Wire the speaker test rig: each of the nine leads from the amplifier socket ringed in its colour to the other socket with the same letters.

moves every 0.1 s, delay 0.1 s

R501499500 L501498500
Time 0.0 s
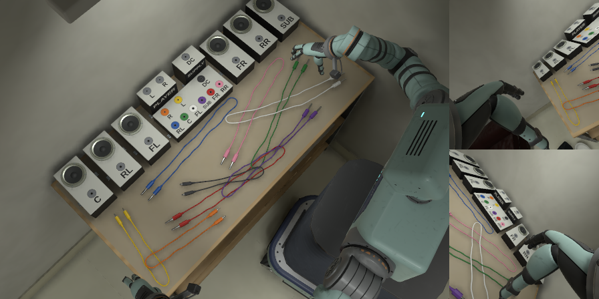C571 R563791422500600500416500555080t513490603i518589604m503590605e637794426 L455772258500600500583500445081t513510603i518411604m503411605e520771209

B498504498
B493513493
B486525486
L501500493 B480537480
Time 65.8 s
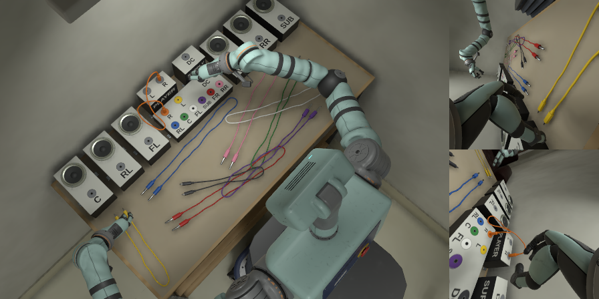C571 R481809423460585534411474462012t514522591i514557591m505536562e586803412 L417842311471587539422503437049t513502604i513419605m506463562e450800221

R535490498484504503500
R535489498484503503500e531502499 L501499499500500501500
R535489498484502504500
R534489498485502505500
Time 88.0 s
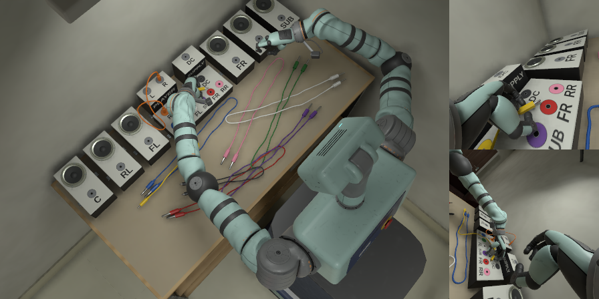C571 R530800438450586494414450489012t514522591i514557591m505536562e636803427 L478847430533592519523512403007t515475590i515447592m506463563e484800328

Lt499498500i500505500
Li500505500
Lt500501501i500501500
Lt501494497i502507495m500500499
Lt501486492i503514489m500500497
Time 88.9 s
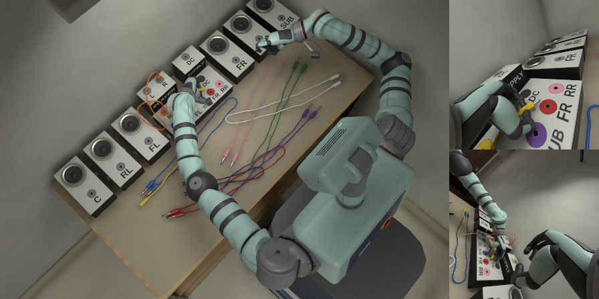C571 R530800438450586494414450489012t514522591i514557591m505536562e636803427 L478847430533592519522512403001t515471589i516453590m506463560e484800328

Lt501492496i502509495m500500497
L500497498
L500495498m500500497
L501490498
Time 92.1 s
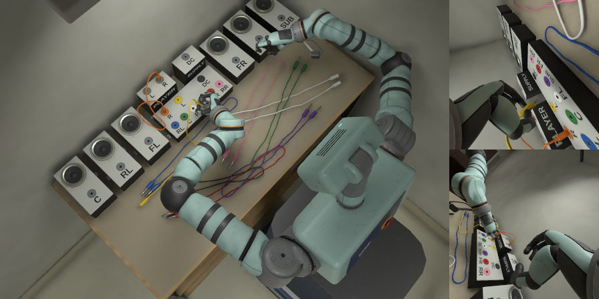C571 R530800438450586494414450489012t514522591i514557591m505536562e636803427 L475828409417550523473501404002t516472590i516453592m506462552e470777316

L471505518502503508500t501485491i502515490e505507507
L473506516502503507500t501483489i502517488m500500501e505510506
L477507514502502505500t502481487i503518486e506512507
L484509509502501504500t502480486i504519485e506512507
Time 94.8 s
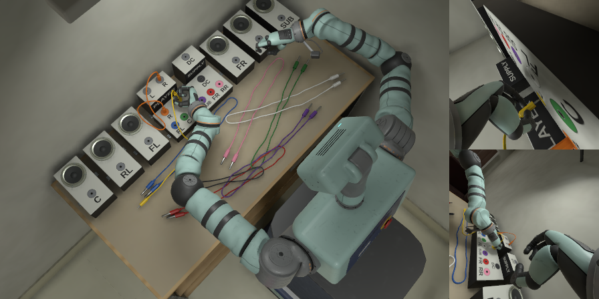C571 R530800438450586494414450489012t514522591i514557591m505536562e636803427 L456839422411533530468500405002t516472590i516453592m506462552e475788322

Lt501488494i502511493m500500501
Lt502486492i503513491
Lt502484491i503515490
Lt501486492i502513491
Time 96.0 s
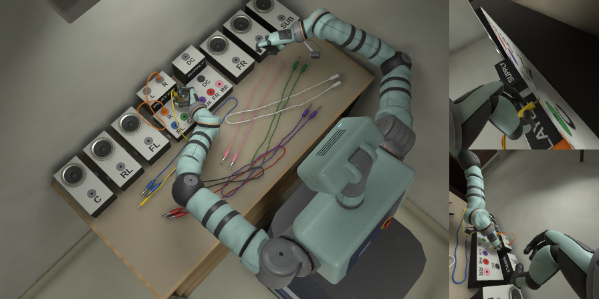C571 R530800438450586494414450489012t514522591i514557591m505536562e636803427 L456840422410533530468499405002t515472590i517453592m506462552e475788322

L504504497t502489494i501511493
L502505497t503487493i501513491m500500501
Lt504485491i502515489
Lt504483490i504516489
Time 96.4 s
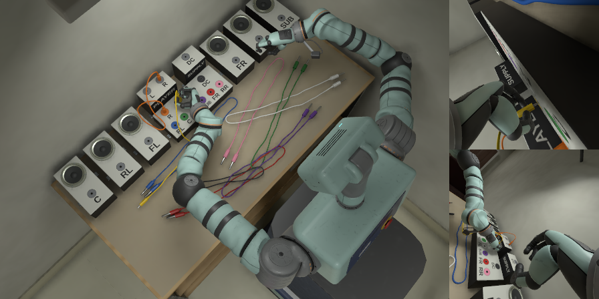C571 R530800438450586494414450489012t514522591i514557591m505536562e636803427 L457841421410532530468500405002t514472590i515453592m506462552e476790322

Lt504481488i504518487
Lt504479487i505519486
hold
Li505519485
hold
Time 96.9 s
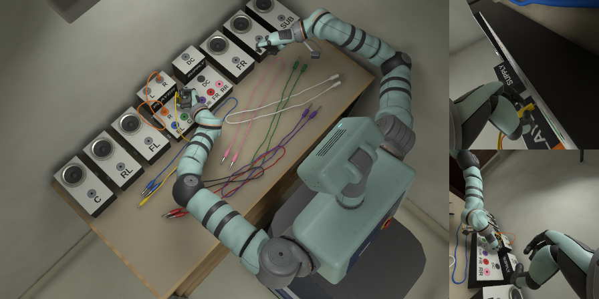C571 R530800438450586494414450489012t514522591i514557591m505536562e636803427 L457841421410533530468499405002t515472590i515454592m506462553e476790322

hold
L500499499t502486492i503513491
Lt501496498i501504498
Lt500501500i500499500
L500498499t500502500
L500496498t500502500i499498500
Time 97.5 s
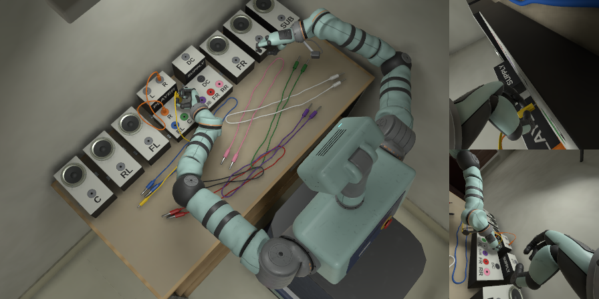C571 R530800438450586494414450489012t514522591i514557591m505536562e636803427 L457841421410533530468499405003t514472590i516453592m506462553e476790322

L499493498t500503500i499498500
L499490498t500505500i499492499m500501502
L500488497t500504500i499494499m500501506
L501489497t500501500m500502506
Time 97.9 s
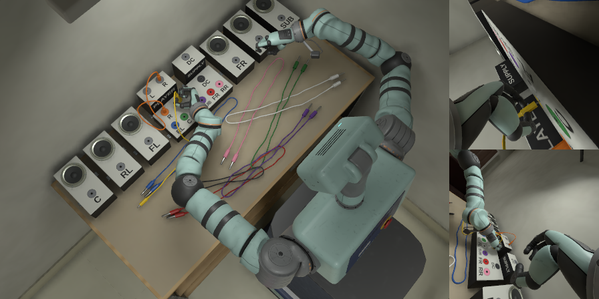C571 R530800438450586494414450489012t514522591i514557591m505536562e636803427 L457839421410533530468499405008t514476590i515450592m506462553e475788322

L500492498t500498500i500499500m500501506
L500495498m500500504
hold
L500498499m500499502
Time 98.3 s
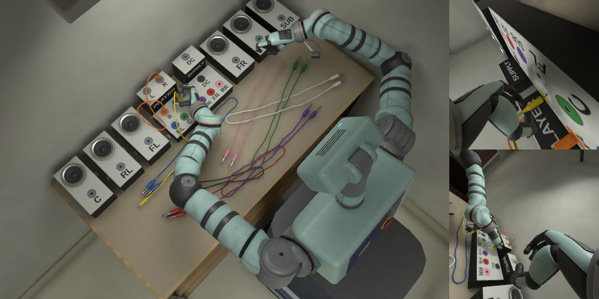C571 R530800438450586494414450489012t514522591i514557591m505536562e636803427 L457836421410533530468499405010t514476590i515445592m506464560e474787321

hold
Lt500498500i500503500
Lt500496500i500505500
hold
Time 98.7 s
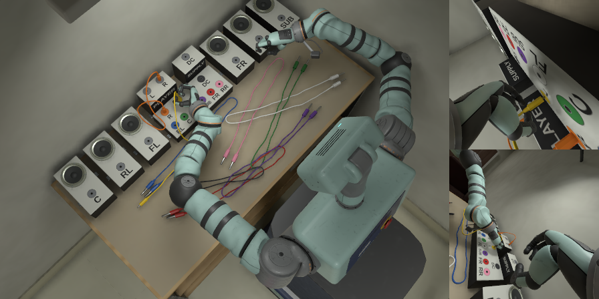C571 R530800438450586494414450489012t514522591i514557591m505536562e636803427 L457836421410533530468499405009t514475590i515446592m506463562e474787321

Li501505500
Li501505500
Lt501498500i501505500
Lt500498500i500505500
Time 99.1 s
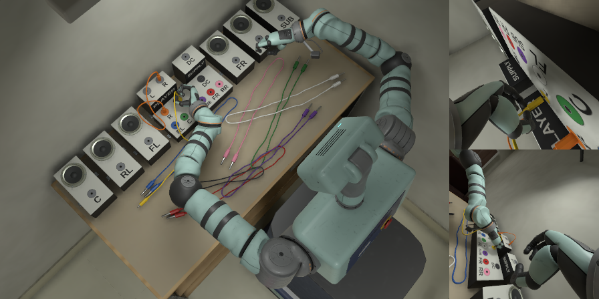C571 R530800438450586494414450489012t514522591i514557591m505536562e636803427 L457836421410533530468499405002t514472590i515452592m506463562e474787321

Lt500497500i499500500
Lt500499499i500502498
Lt501497498i501504497m500500498
Li501505497m500500497
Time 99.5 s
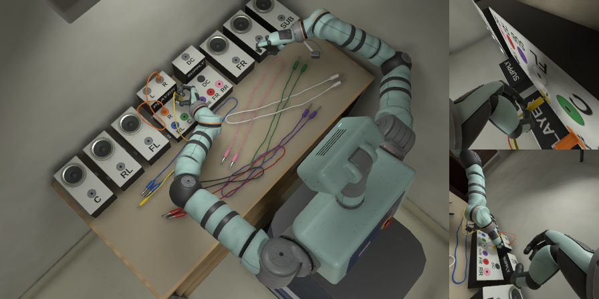C571 R530800438450586494414450489012t514522591i514557591m505536562e636803427 L457836421410533530468499405000t514470590i515454592m506463562e474787321

Lt501496498i501505497
Li501505498m500500497
hold
Lm500500497
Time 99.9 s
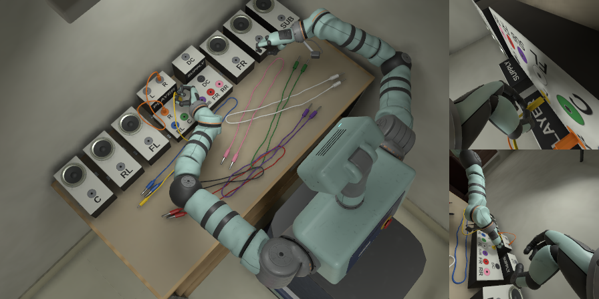C571 R530800438450586494414450489012t514522591i514557591m505536562e636803427 L457836421410533530468499405000t515470590i516455591m506463559e474787321

Li500504498
Lt500499499i500501499m500500501
Lt500501500i500499500
Lt500502500i500498500
Lt500503500i500497500
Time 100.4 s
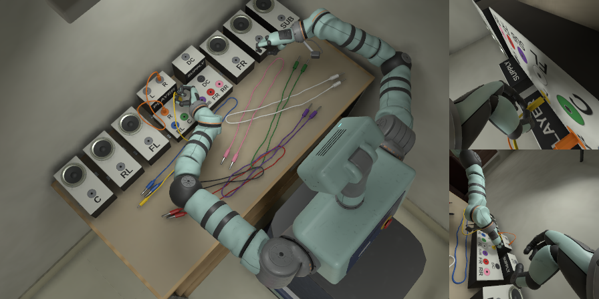C571 R530800438450586494414450489012t514522591i514557591m505536562e636803427 L457836421410533530468499405000t515470590i516455591m506463558e474787321

Lt500503500i500497500
Lt500506500i499492500m500500501
Lt500503501i499491500m500500502
Li499492500m500500503
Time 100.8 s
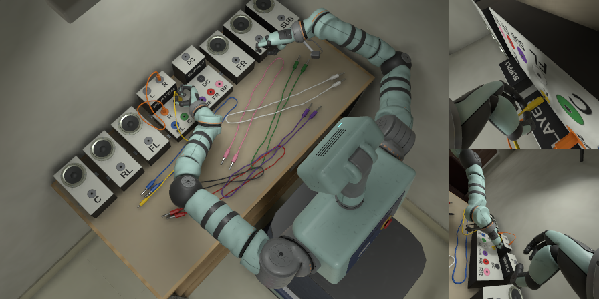C571 R530800438450586494414450489012t514522591i514557591m505536562e636803427 L457836421410533530468499405005t515474590i516451591m506463559e474787321

Li499497500
hold
Li500501500m499500501
hold
L499498498
L498498498
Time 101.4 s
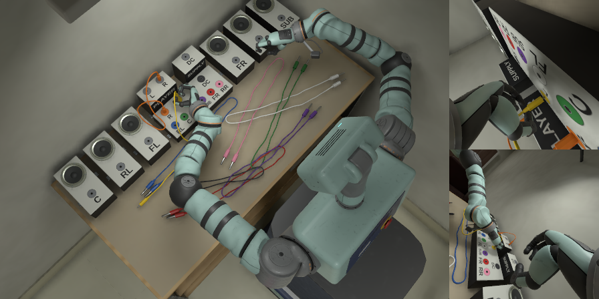C571 R530800438450586494414450489012t514522591i514557591m505536562e636803427 L457836421410533530468499405010t515476591i515445591m505463562e474787321

hold
hold
hold
Lt500496500i500505501
hold
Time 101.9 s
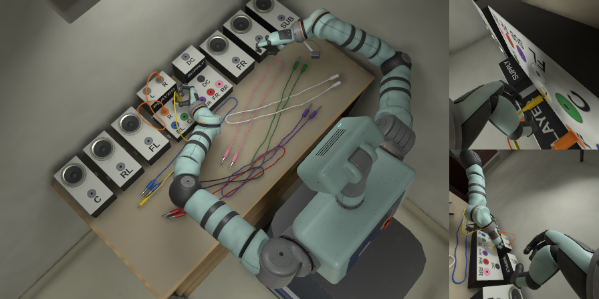C571 R530800438450586494414450489012t514522591i514557591m505536562e636803427 L456836421410533530468499405010t515476591i515445591m505463562e474787321

hold
Lt500498500i501506500
Li501506499
Lt500499499i501506499
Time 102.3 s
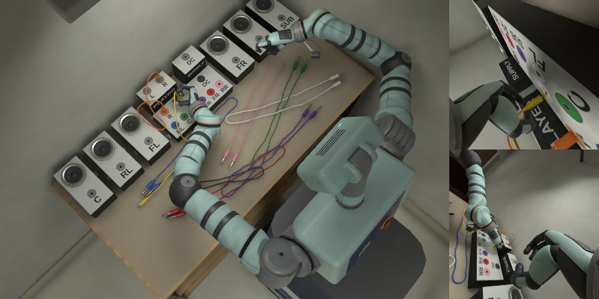C571 R530800438450586494414450489012t514522591i514557591m505536562e636803427 L456836421410533530468499405003t515472591i515451593m505463562e474787321

Lt500497500i501506499
Lt500496500i500501500
Lt500499499i500502499
Lt500495497i501507496m500500499
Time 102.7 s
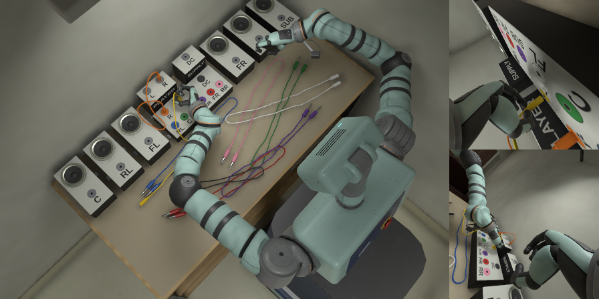C571 R530800438450586494414450489012t514522591i514557591m505536562e636803427 L457836421410533530468499405000t515470591i516454593m505463562e474786321

Lt501492495i502510494m500500497
Lt500495498i501506497
L500499499m500500497
Lm500500497
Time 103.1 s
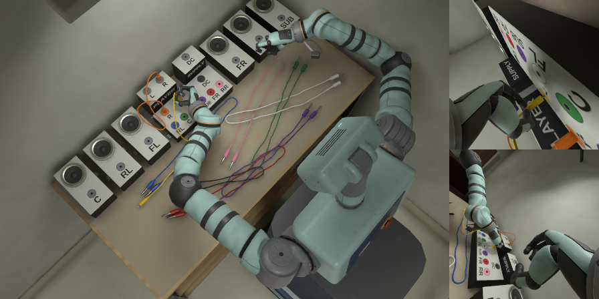C571 R530800438450586494414450489012t514522591i514557591m505536562e636803427 L456836421410533530468499405000t515470590i516456592m505463559e474786321

Li501505497
Lt501494497i501506496m500500497
Lt501493497i502507496
L501500498t502488493i503512492m500500498
L502502499t503481488i504518486m500500498
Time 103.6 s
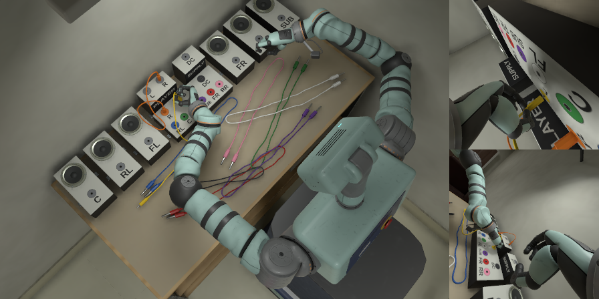C571 R530800438450586494414450489012t514522591i514557591m505536562e636803427 L456836421410532530468499405000t515470590i516456592m505463556e474787321

L502507499t502477484i502521481m500499498e505503504
L501509499i505521481
L501511499
L500513498
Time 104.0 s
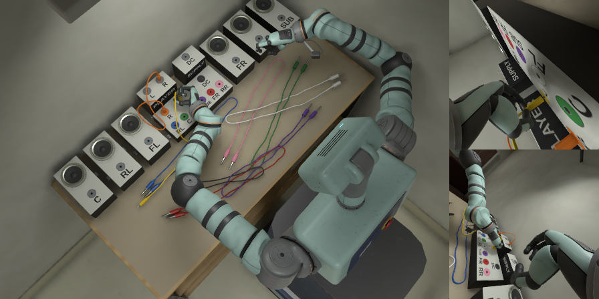C571 R530800438450586494414450489012t514522591i514557591m505536562e636803427 L457837421410532530468500405000t514469590i516456592m505462553e475787322

L499510498
hold
hold
L500507499t504480486i505519484
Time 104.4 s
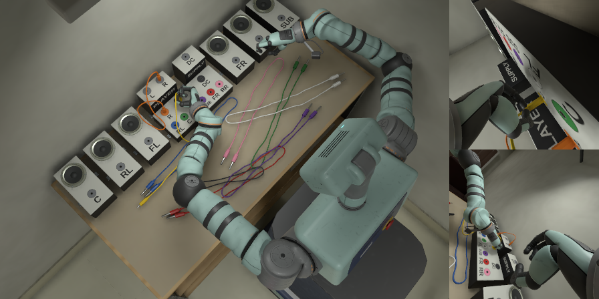C571 R530800438450586494414450489012t514522591i514557591m505536562e635803427 L457838421410532530468500405000t514468590i516456592m505462553e476788322

L500504498t502491494i502508492m500502503
L500502498t501504499i499493498m500503505
L500499498500500500500t501510502i499488500m500502506
Lt500512503i498487501m500500506
Lt500509501i498490501m500498504
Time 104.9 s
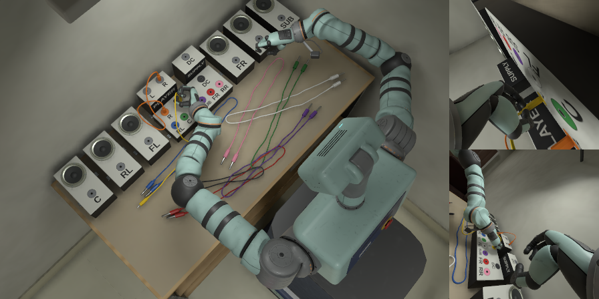C571 R530800438450586494414450489012t514522591i514557591m505536562e635803427 L457838421410533530468500405001t514471590i515451590m505465558e475788322

Lt500503499i499497500m500499503
L501497498
Li500501500
L500498499t500499500i500501500
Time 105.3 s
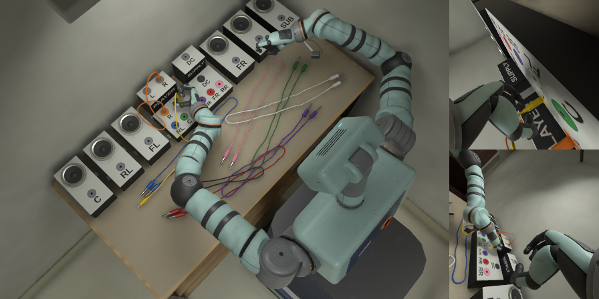C571 R530800438450586494414450489012t514522591i514557591m505536562e636803427 L457838421410532530468500405014t514479591i514442591m505464562e475787322

L501496499
L503493497
L506491496
L511489494
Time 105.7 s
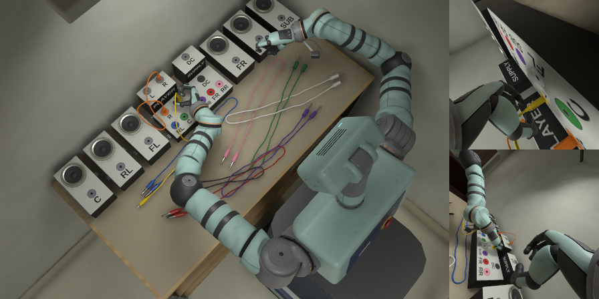C571 R530800438450586494414450489012t514522591i514557591m505536562e636803427 L458837421410532530468500405013t514478591i514443591m505464562e474787321

L515488491500499500500
L512487486500496499500e496492497
L507487479499493497500
L498488471499489496500
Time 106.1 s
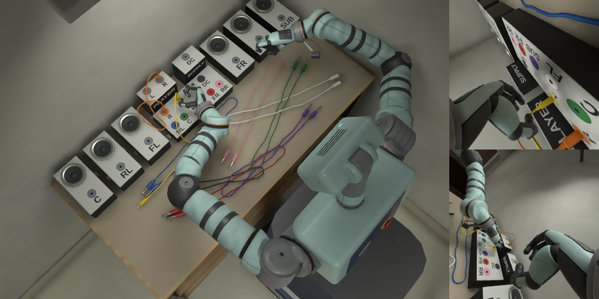C571 R530800438450586494414450489012t514522591i514557591m505536562e636803427 L463832417410533528470500405013t514478591i514443591m505464562e473784320

L491488465499486494500
L487488462499484493500e489495483
L486489461499483493500e490494483
L486491461500483493500e490497483
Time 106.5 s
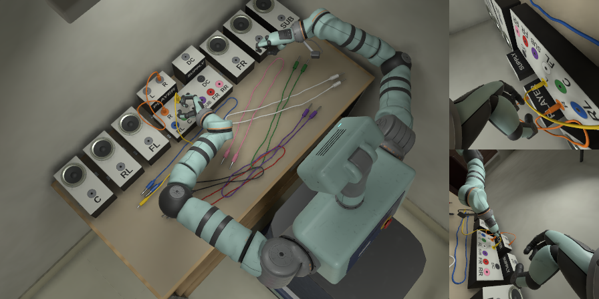C571 R530800438450586494414450489012t514522591i514557591m505536562e636803427 L460827403409541510489500401013t514478591i514443591m505464562e467781313

L485495461500483493500e490500482
L484502461500483493500e492504483
L485507461501483493500e493506482
L485511461502483493500e493508482
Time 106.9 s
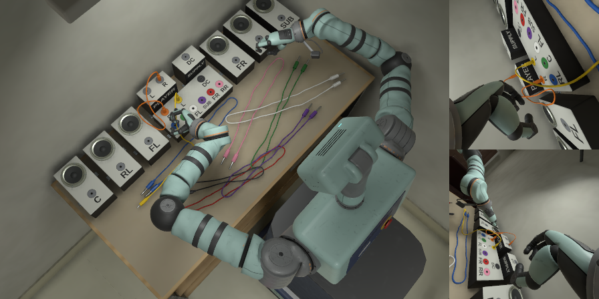C571 R530800438450586494414450489012t514522591i514557591m505536562e636803427 L454826386414550488513500401013t514478591i514443591m505464562e463780304

L485513461502483493500e494509483
L485514461502483494500e494508481
L485513461502483494500
L485514461503483494500
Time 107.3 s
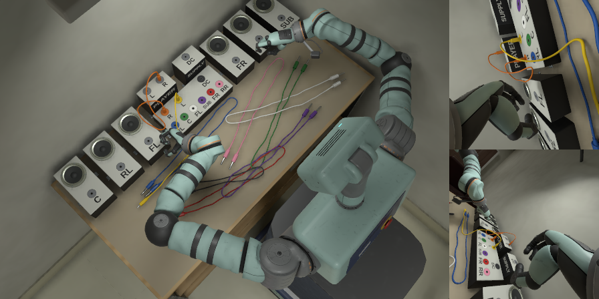C571 R530800438450586494414450489012t514522591i514557591m505536562e636803427 L448832368425559470538501407013t514478591i514443591m505464562e460783295

L485514461503483494500
L485513462503484494500
L485513463504484494500
L486513464504485495500e498500479
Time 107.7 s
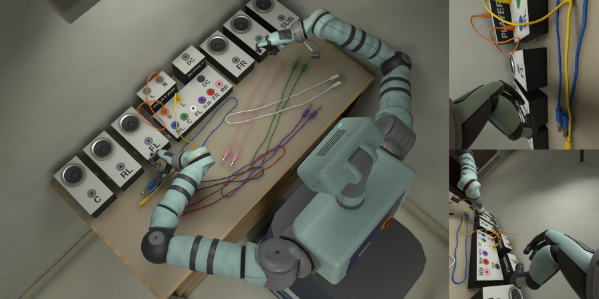C571 R530800438450586494414450489012t514522591i514557591m505536562e636803427 L441839351441568456560500420013t514478591i514443591m505464562e458786284

L488512467504487496500
L491508475503490497500
L495505484502493498500
L498502493
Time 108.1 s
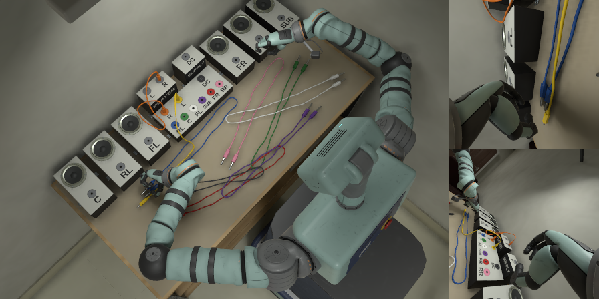C571 R530800438450586494414450489012t514522591i514557591m505536562e636803427 L436845337455574450574500433013t514478591i514443591m505464562e457786275

L499499498500499500500
L500498499
hold
hold
L498502496500501500500
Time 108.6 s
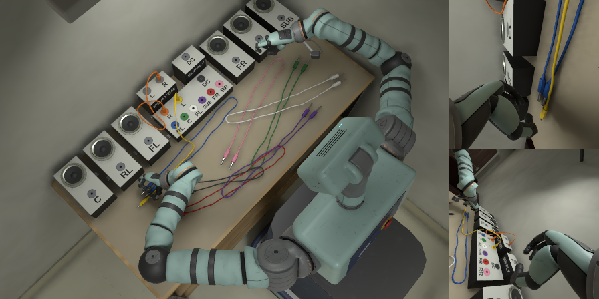C571 R530800438450586494414450489012t514522591i514557591m505536562e636803427 L436846335457575449576500435013t514478591i514443591m505464562e457786274

L494506492500503500500
L490511487500504501500
L488515485500505501500
L490516488500504500500
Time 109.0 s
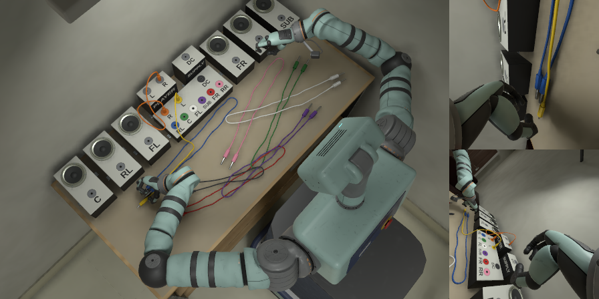C571 R530800438450586494414450489012t514522591i514557591m505536562e636803427 L433849332455574451574500433013t514478591i514443591m505464562e457787270

L495515493500503500500
L498510497
L500506498500500500500
hold
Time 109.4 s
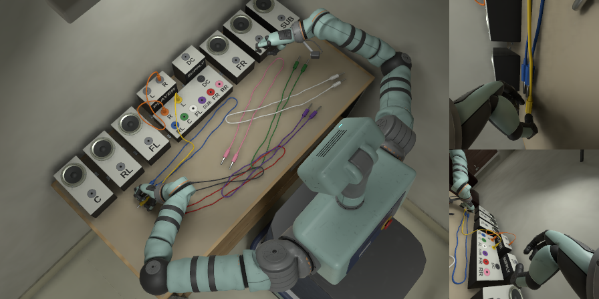C571 R530800438450586494414450489012t514522591i514557591m505536562e636803427 L430856329452574453571500429013t514478591i514443591m505464562e457789267

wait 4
L501499500
hold
hold
hold
Lt500496500i500505500
hold
